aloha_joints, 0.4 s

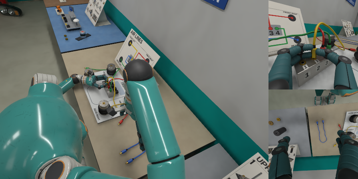R joints 139 76 -54 114 136 -116 -5, 323 -183 1161, 0 0 -100, 0 100 0, 126, tips 0 -75 146, 12 74 147, -12 74 147. L joints -1 23 39 114 -59 56 -169, 407 385 856, 83 -55 6, -55 -84 -2, 7, tips 0 14 130, 12 -8 132, -12 -11 131. Torso joints 385. Base. Camera 162 -477 1668, 33 63 -70, 91 -41 6
[-0.017, 0.400, 0.677, 1.992, -1.037, 0.973, -2.949, 0.05, 0.000, 0.014, 0.130, 0.012, -0.008, 0.132, -0.012, -0.011, 0.131, 2.421, 1.328, -0.943, 1.996, 2.369, -2.019, -0.081, 1.00, 0.000, -0.075, 0.146, 0.012, 0.074, 0.147, -0.012, 0.074, 0.147, 0.385, 0.000, 0.000, 0.000]

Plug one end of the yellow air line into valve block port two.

[-0.012, 0.390, 0.669, 1.967, -1.040, 0.986, -2.971, 0.00, 0.000, 0.006, 0.125, 0.012, -0.002, 0.128, -0.012, -0.003, 0.128, 2.422, 1.324, -0.944, 1.992, 2.367, -2.021, -0.081, 1.00, 0.000, -0.075, 0.146, 0.012, 0.074, 0.147, -0.012, 0.074, 0.147, 0.385, 0.000, 0.000, 0.000]
